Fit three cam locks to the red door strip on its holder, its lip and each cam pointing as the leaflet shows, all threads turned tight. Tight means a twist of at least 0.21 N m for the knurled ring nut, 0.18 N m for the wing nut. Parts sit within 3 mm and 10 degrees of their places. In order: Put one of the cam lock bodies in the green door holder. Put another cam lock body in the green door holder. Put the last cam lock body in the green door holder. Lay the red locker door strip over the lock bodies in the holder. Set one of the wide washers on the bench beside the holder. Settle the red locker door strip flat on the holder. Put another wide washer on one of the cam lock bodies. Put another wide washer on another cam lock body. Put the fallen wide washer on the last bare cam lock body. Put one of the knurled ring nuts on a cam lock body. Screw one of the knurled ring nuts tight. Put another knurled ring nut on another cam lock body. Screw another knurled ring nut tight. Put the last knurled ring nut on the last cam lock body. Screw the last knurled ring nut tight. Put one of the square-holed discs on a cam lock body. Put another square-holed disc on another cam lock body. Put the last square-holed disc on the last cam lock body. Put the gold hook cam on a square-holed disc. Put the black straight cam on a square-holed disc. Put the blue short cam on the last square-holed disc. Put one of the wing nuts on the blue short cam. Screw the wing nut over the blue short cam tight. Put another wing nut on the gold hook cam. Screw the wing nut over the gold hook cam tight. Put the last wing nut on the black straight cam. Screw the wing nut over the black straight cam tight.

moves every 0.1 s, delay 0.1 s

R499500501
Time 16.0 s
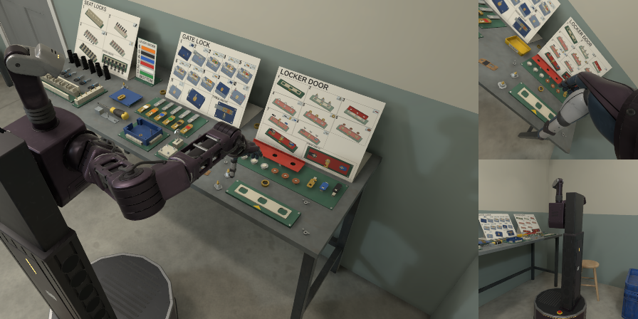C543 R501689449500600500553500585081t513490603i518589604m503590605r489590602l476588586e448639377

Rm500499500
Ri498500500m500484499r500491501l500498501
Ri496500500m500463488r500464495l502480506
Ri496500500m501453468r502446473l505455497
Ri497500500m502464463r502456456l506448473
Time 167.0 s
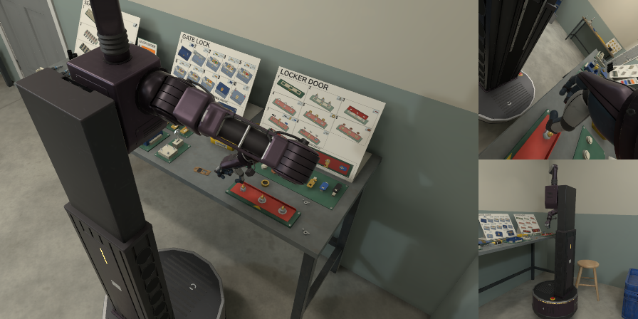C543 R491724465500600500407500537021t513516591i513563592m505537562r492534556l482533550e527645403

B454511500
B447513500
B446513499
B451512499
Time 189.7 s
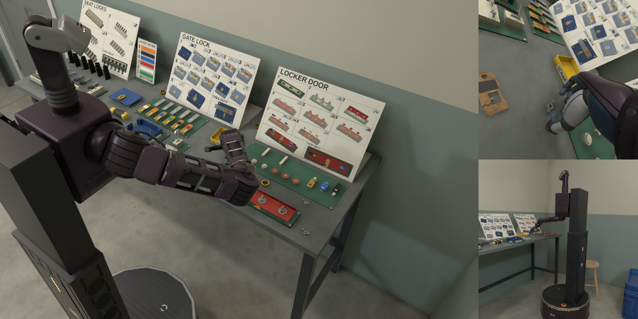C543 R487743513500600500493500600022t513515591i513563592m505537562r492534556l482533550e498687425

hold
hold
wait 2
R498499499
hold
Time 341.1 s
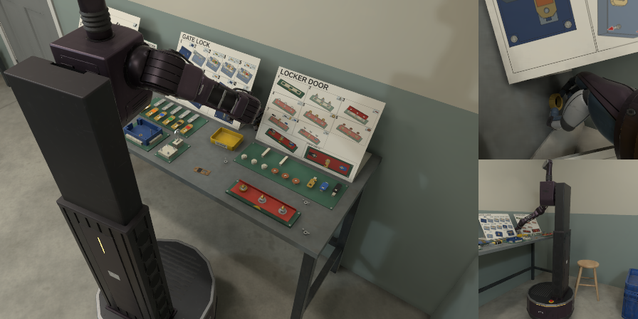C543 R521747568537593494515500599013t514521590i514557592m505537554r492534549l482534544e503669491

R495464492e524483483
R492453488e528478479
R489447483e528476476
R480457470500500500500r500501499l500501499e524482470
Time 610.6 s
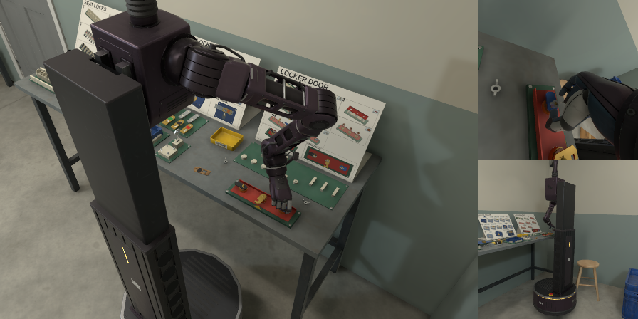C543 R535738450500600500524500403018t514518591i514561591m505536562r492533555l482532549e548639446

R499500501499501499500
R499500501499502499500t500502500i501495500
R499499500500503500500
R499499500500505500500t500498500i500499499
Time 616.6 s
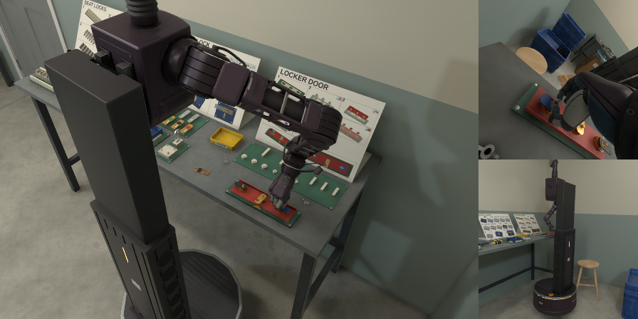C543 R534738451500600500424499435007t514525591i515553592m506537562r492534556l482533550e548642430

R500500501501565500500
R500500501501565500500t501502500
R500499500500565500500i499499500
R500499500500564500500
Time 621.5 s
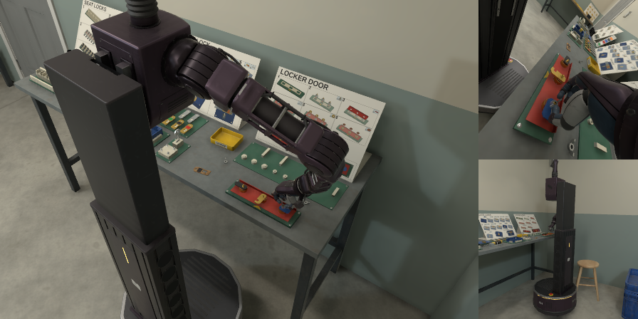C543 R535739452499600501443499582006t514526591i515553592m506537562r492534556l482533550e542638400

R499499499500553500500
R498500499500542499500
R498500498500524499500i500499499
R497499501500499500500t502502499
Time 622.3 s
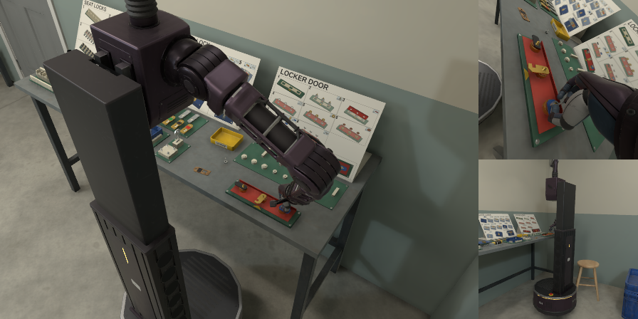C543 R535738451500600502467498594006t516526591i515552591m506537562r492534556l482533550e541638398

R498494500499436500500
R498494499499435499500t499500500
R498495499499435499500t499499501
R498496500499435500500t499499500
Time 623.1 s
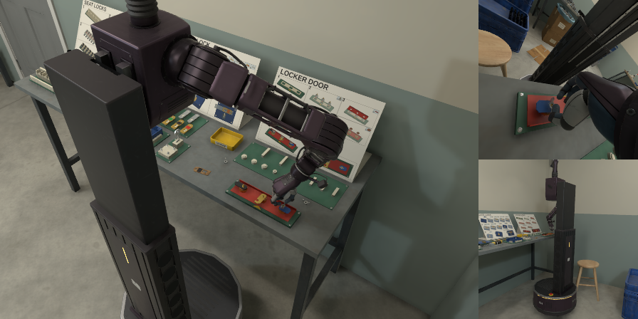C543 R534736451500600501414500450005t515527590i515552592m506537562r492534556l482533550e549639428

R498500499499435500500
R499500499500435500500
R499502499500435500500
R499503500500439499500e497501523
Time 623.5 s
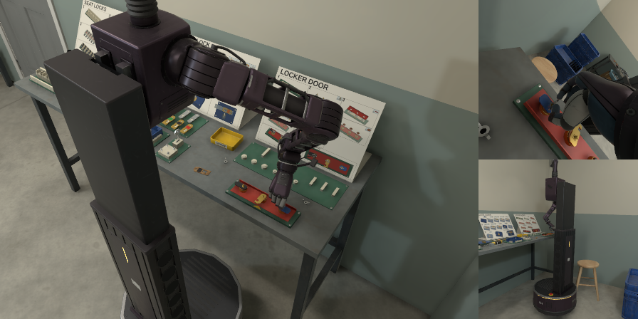C543 R535736450499600500484500401005t515527590i515552592m506537562r492534556l482533550e549639438

R498506501500459499500
R498507501500481500500
R498506500
hold
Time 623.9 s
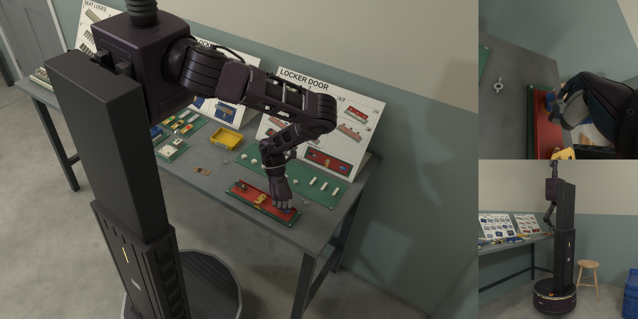C543 R535738450500600500532500405005t515527590i515552592m506537562r492534556l482533550e548641443

hold
hold
R498500501500524500500t500499500
R498500501500549500500
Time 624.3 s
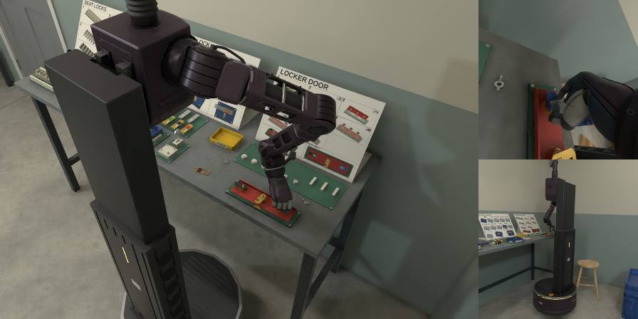C543 R534739450500600500523500403005t515527590i515552592m506537562r492534556l482533550e548641442

R499500501500563499500
R499500501500564500500
R499500502500564500500i500500499
R499499502500564500500
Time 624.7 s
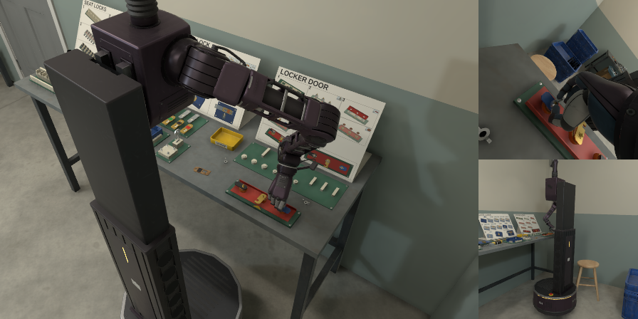C543 R534739451500600499432500427006t514526590i515552592m506537562r492534556l482533550e548642433

R500499502500564500500i500501499
R500499501501565500500t501501501
R500500501501565500500
R500500501500564500500e496493461
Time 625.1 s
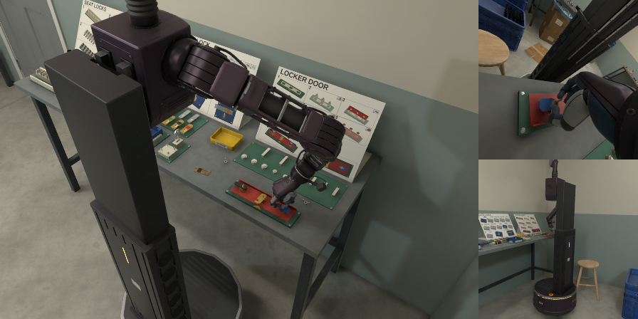C543 R534739451500600500400500508007t514526591i515553591m506537562r492534556l482533550e547641419

R500500500500563500500t501503499i500498500
R500499500501564500500t501507497i500495498m500500498r500500498l501500498
R500499499501565500500t501510495i501492496m500500497
R500499500501563500500i501493497r500500497
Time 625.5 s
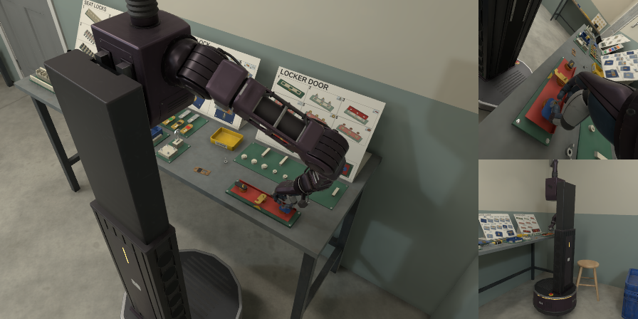C543 R535739451499600500434499575004t514527590i515550590m506537560r492534554l482533549e544638404

R499499500500558500500t502507497i501496499m500500497l501500498
R499499501500553500500t502504498i500499500m500500497r499500498
R499499501500542500500t502502499i500502501r499500498l500500498
R499499500500524499500t501501499m500500498r500500498l500500498
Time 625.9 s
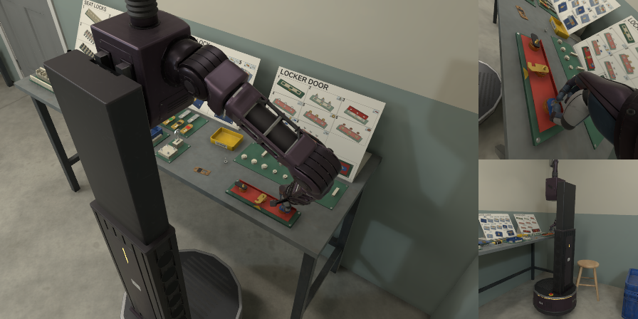C543 R536739451499600500501500600001t514529590i516548589m506537557r492534552l483533547e535640391

R498499502500499499500t501500500i499503502r500501498l500501499
R498500504501474500500t501499500m500500501r500501500
R498499504501456500500i499502501m500500502r500500501l500501501e525490529
R499498502500445500500t501498501i499502501m500500505r500500503l500500503e524492533
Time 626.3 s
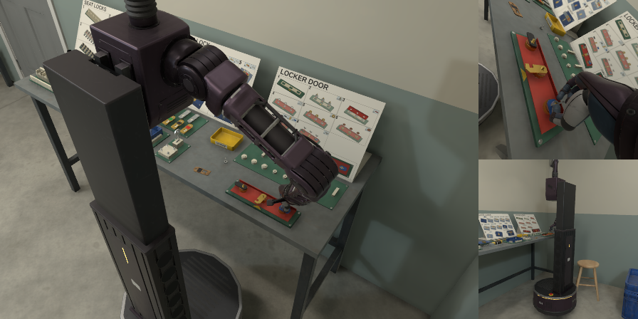C543 R535739452500600502477498597004t514527590i515551591m506537557r492535551l482534546e539638395

R498496500499438500500t501499500i500502500m500500505r500500503
R498495499498435500500t500499500i500501500l500500502
R498494499499435500500r500500502l500500501
R498495499499435500500l500500501
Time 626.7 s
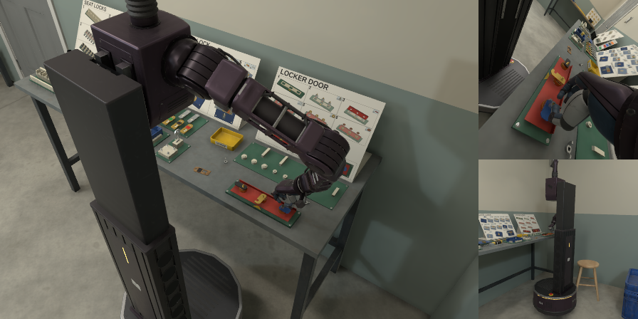C543 R535737451500600501411499546005t515526590i515553591m506537562r492535554l482534549e546638409

R498496499499435499500
R498498499499435499500r500499501
R498499500499434499500l500499501e505502543
R498499500499434500500
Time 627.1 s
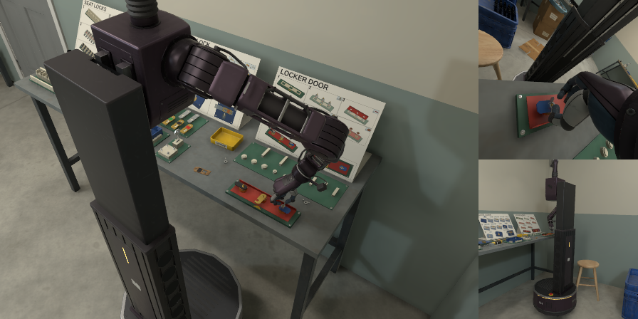C543 R534736451500600501408500460006t515526590i515553591m506537562r492534555l482533550e549640424

R499499499499435500500
R499500498499435499500
R499500499499434499500
R499501500499435499500e498500527
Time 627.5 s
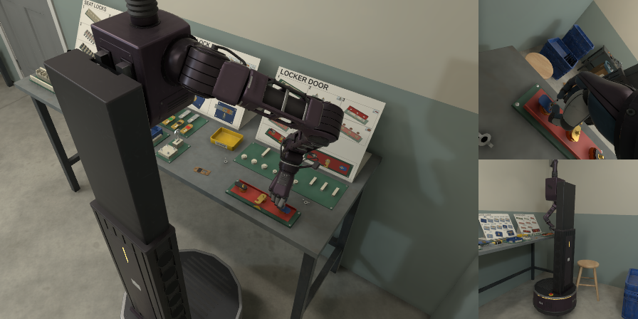C543 R535736450500600500474500404006t515526590i515553591m506537562r492534556l482533550e549640436

R499503500500440500500
R499506500500459500500
R498508500500481500500
R498506500
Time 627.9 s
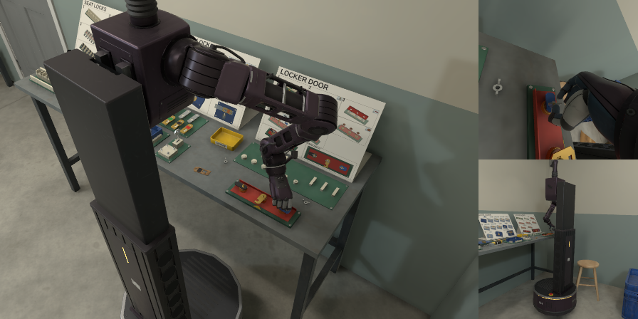C543 R535738450500600500531500405006t515526590i515553591m506537562r492534556l482533550e548641442

hold
hold
hold
R498500501500524500500
R498500501500549500500
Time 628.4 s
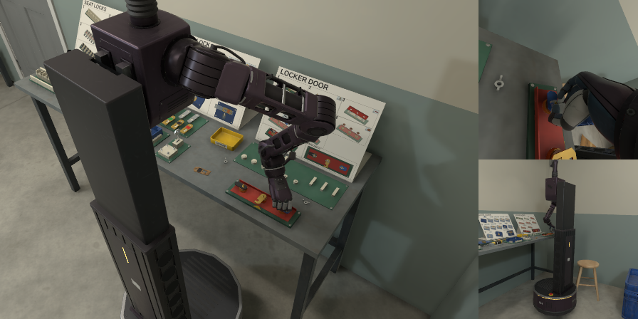C543 R534739450500600500530500405006t515526590i515553591m506537562r492534556l482533550e547641442

R499500501500563500500
R499500501500564500500
R499499502500564500500
R499499502500565500500e501498472
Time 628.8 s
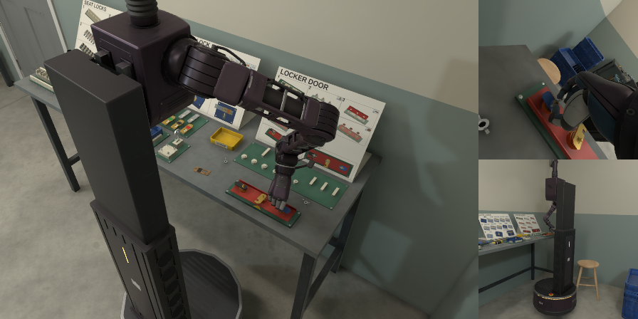C543 R534739451500600500449500414006t514526590i515553591m506537562r492534556l482533550e548642433

R500500502500565500500
R500500501500564500500
R500500501501564500500t501501500
R500499501501564500500
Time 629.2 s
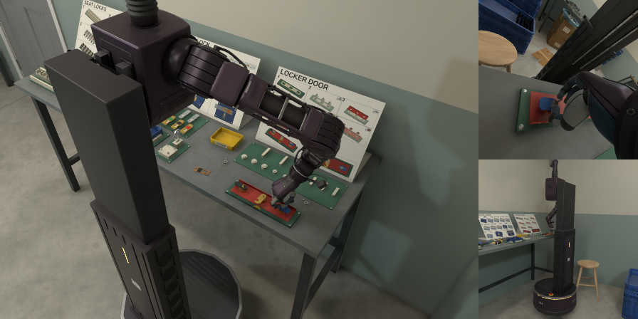C543 R534739451500600499401500486006t514526590i515553591m506537562r492534556l482533550e547641420

R500499500500564500500
R500499500500564500500
R500500500501564500500t502501500
R500499500501563500500
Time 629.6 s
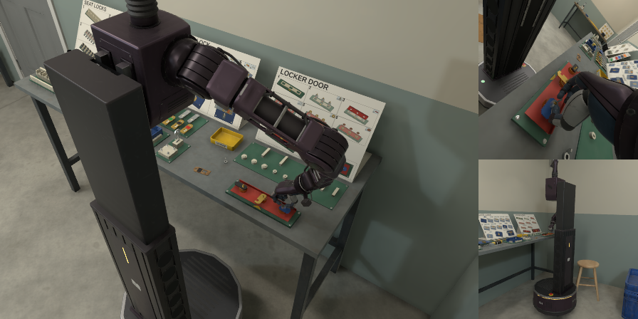C543 R535739451499600500426500567006t514526591i515553591m506537562r492534556l482533550e543638404

R499499499500559500500t502502500
R498500499500553500500
R498500499500542500500
R498500499500523499500
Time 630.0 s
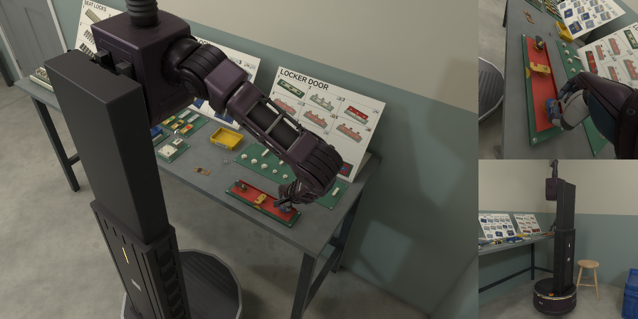C543 R536739451499600500495500600006t514526591i515553592m506537562r492534556l482533550e535640391

R498499501500499499500
R497499503501474499500
R498499504501456500500e524491528
R498498502500445500500t501501499e524493533
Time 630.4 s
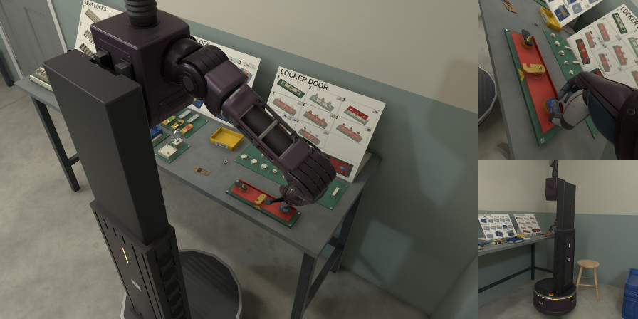C543 R535739451500600501485499599006t515526591i515553592m506537562r492534556l482533550e539639395

R498496500499438500500
R498495500499436500500
R498494500498435500500t499500500
R498495500498435500500t499499500
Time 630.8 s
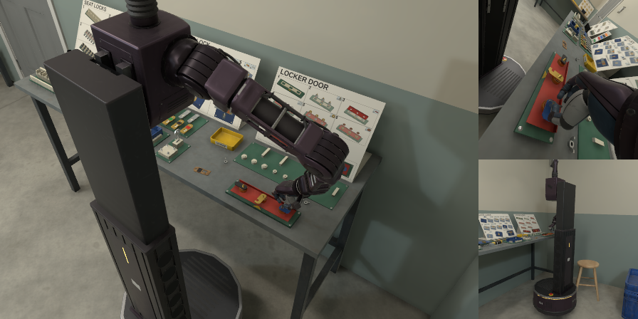C543 R535737451500600501417499555005t516527590i515553591m506537562r492534556l482533550e546638409

R498496500499435500500
R498497500499435500500
R498499499499435499500e505502541
R498499499499434499500
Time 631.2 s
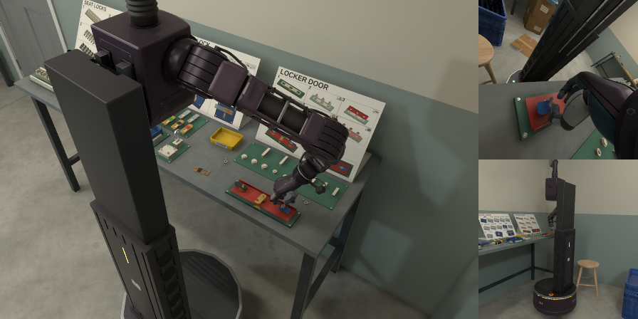C543 R534736451500600500404500470006t515526590i515553591m506537562r492534556l482533550e548640424

R499499500499435500500
R499500500499434500500
R499500499500435500500e499499529
R499501499500435500500
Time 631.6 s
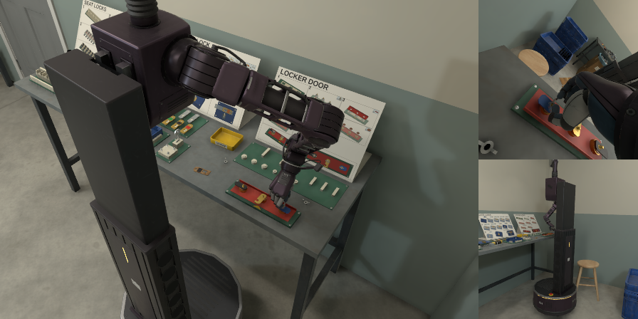C543 R535736450500600500463500407006t515526590i515553591m506537562r492534556l482533550e549640436

R499503500500439500500
R498506501500459500500
R498508501500481499500
R498506500
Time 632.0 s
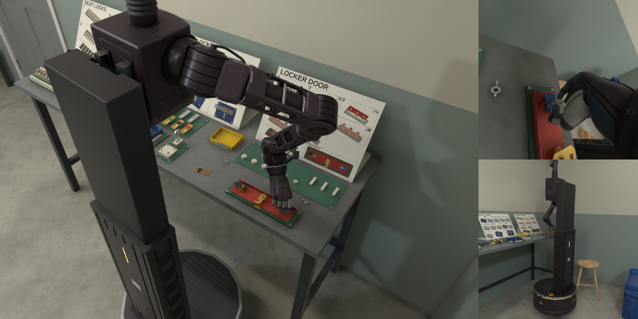C543 R535738450500600500530500405006t515526590i515553591m506537562r492534556l482533550e548641442

hold
hold
hold
R498500501500525500500
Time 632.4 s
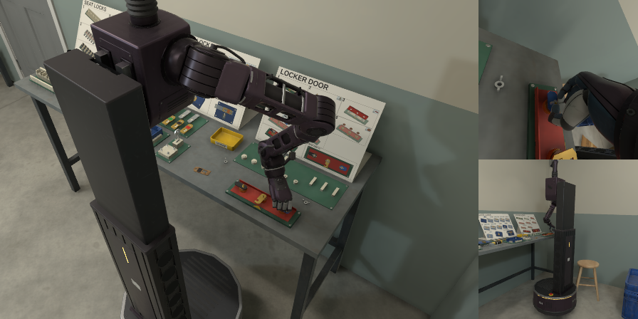C543 R535739450501600500532500405006t515526590i515553591m506537562r492534556l482533550e547641443

R498500501500549501500
R499500501500563500500
R499500502500564500500
R499500502500565500500
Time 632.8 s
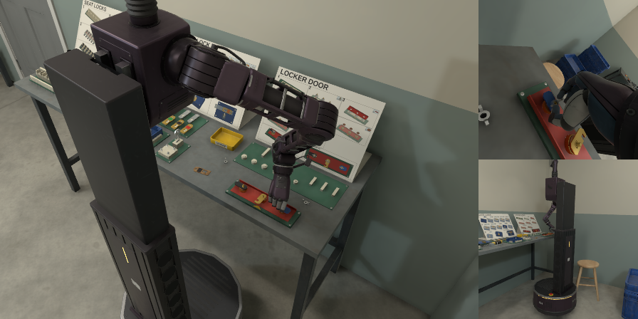C543 R534739450500600499459499409006t514526590i515553591m506537562r492534556l482533550e547642436

R499499502501565500500
R499499501501564500500e501497468
R500500501501564500500
R500500501500564500500t501501500
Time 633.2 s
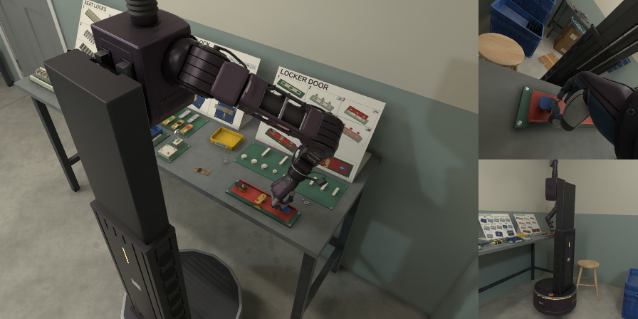C543 R534739451500600500403500474006t514525590i515553591m506537562r492534556l482533550e547642424

R501499501500565500500
R500499500501564500500
R500499500501565500500
R500500500501565500500t501502500
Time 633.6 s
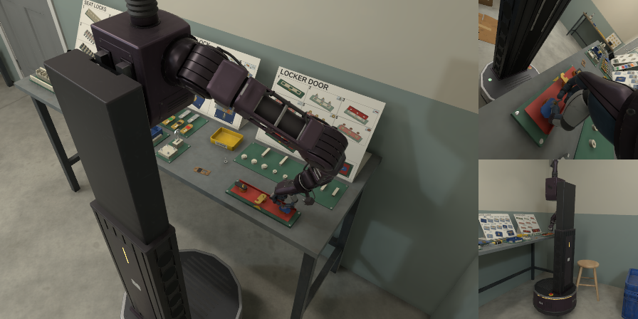C543 R535739451500600500426500567007t514525591i515553592m506537562r492534556l482533550e544639407

R500500500501564500500t502502500
R499499500500559500500
R499499499500554500500
R498499499500541500500
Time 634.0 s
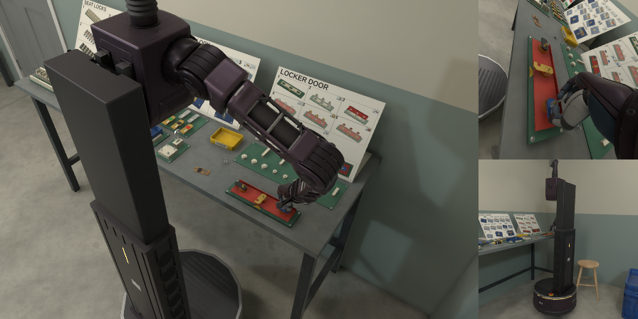C543 R536739451500600500488500599007t514525591i515553591m506537562r492534556l482533550e537639394

R498500499500523500500
R498500502500497500500t502502499
R497500503501471500500
R498499503501453500500e524491528
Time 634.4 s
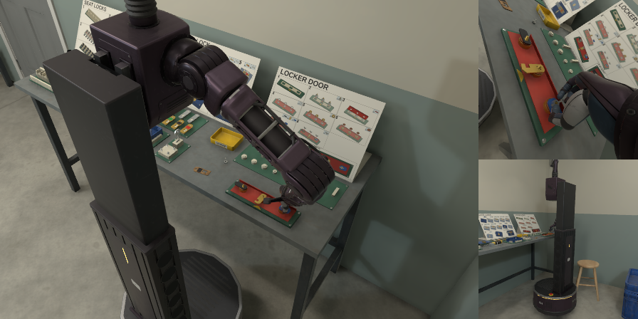C543 R535739451500600500491500600006t515526591i515553592m506537562r492534556l482533550e537639393

R498497502500442500500
R498495501499437500500
R498494500499435500500
R498494499499435499500t499499500
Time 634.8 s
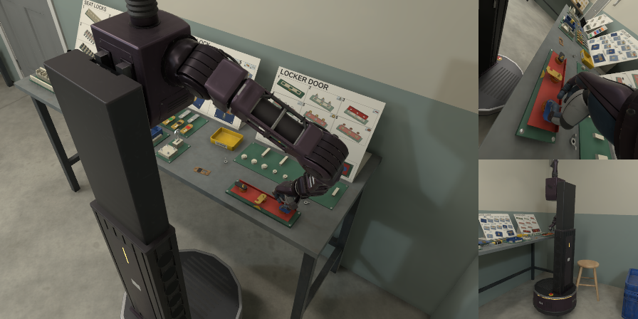C543 R535738451500600501421499561004t516528590i515553591m506537562r492534556l482533550e545638406

R498495499499435499500
R499496500499434500500
R499498500499435500500t499499500
R499499500499435500500e505502542
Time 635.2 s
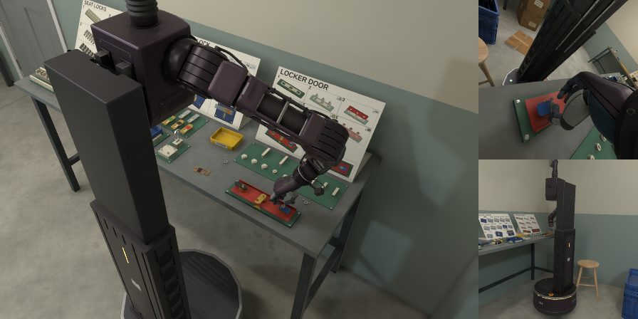C543 R534736451499600501403500477005t515527590i515553591m506537562r492534556l482533550e548640421

R498499500499434499500
R499499500499434499500
R498500499499434499500
R499500499499435500500
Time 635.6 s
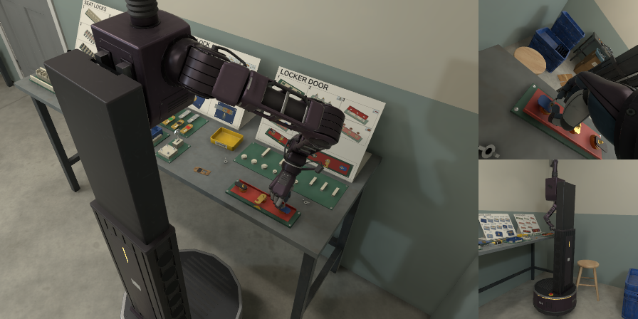C543 R534736450500600500457500410006t515526590i515553591m506537562r492534556l482533550e549640434

R499502500500435500500
R499504500500443500500e497501520
R498507500500464500500
R498507501500484500500
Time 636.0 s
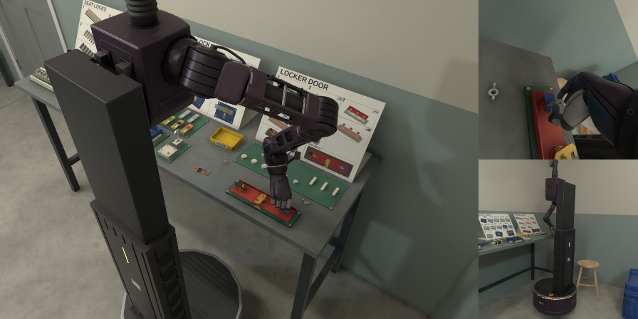C543 R535738450500600500529500404006t515526590i515553591m506537562r492534556l482533550e548641442

R499505501
hold
hold
R498500500500525499500
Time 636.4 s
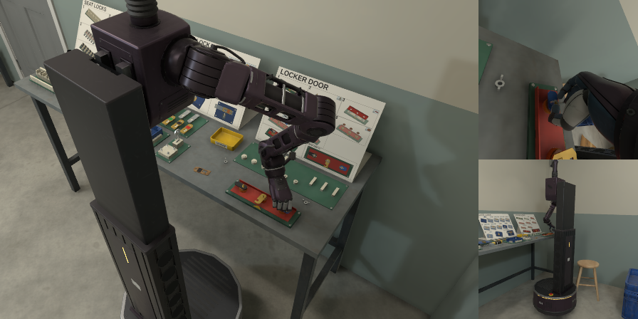C543 R535739450500600500532500405006t515526590i515553591m506537562r492534556l482533550e547641442

R498500501500550499500
R499500501500563500500
R499499501500563501500
R499499501500564500500
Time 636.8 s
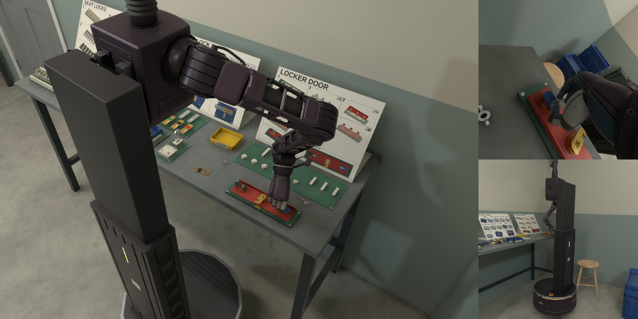C543 R534739450500600500459500409006t514526590i515553591m506537562r492534556l482533550e547642436

R499500502500565500500
R499500502500565500500
R499500501501564500500t501501500e499496465
R500499501501564500500t501501500
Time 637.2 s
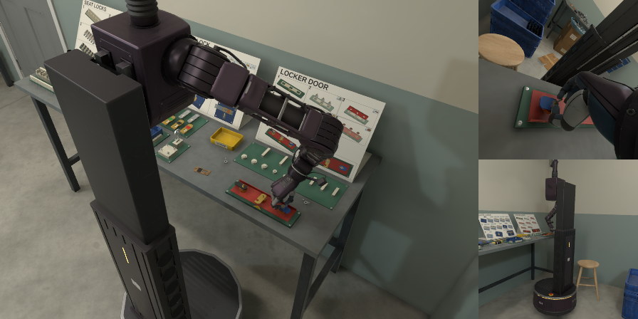C543 R534739451500600499403500475007t514525591i515553591m506537562r492534556l482533550e547642423

R501499501501564500500
R500500500500564500500t502501500
R500500500500564500500
R500499500500565500500
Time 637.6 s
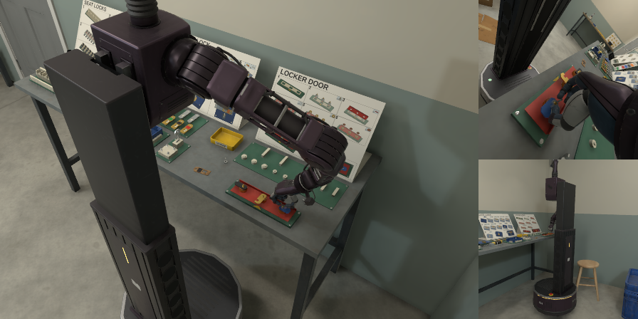C543 R535739451500600499419500559007t514525591i515553591m506537562r492534556l482533550e544639408

R500499500501564500500
R499499500501560500500t501502499
R498500499500555500500
R498500498500541499500
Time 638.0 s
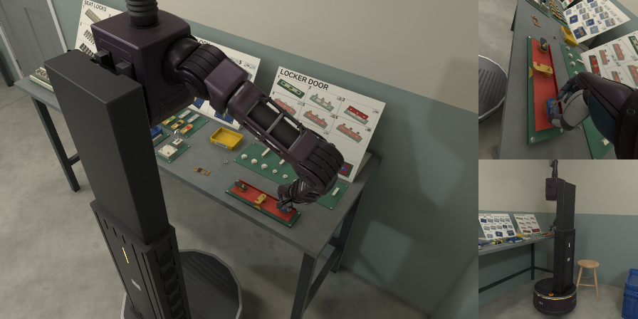C543 R536739451499600500488500599007t514525591i515553592m506537562r492534556l482533550e537639394

R498499499500522499500
R498499502500496499500
R498499504501470500500
R498499503501453500500t502502500e525491529
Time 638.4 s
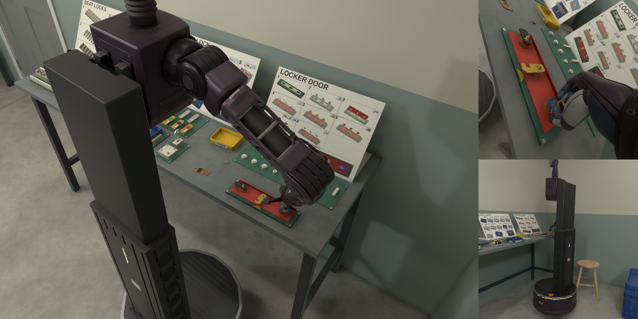C543 R535739451500600501490499600006t514526590i515553592m506537562r492534556l482533550e537639393

R498497502500443500500
R497496500499438500500t501501500
R498495499498435500500t499499500
R498495499498434500500
